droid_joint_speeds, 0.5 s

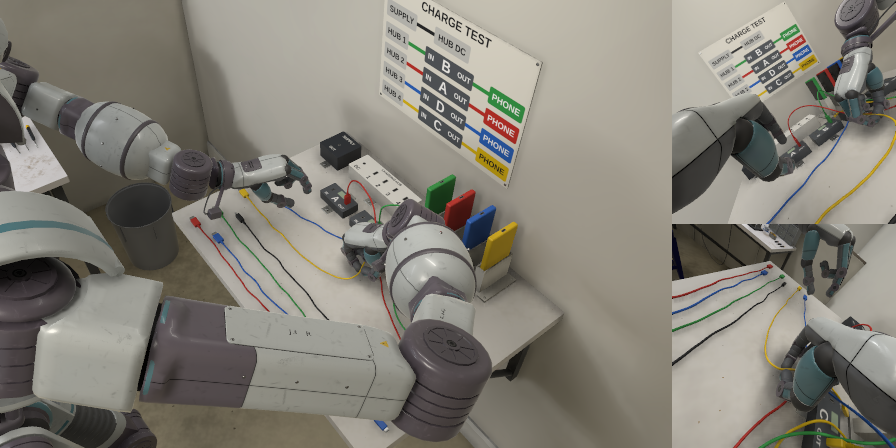R joints 79 35 -95 85 105 -46 -60, 641 -37 807, 0 0 -100, -9 100 0, 0, tips 24 47 133, 28 65 135, 9 54 86. L joints 45 61 -71 122 -28 -44 90, 612 175 898, 55 -15 -82, -79 22 -57, 15, tips 21 -33 153, 23 -83 155, 8 -54 93. Torso joints 543. Base. Camera 73 -696 1882, 41 55 -73, 80 -60 0

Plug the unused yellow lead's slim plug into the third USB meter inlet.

[0.06, 0.04, 0.03, 0.08, -0.02, -0.05, 0.08, 1.00, 0.000, 0.000, 0.000, 0.000, 0.000, 0.000, 0.000, 0.001, -0.010, 0.00, 0.00, 0.00, 0.00, 0.00, 0.00, 0.00, 0.87, 0.000, 0.000, 0.000, 0.000, 0.000, 0.000, 0.000, 0.000, 0.000, 0.000, 0.000, 0.000, 0.000]
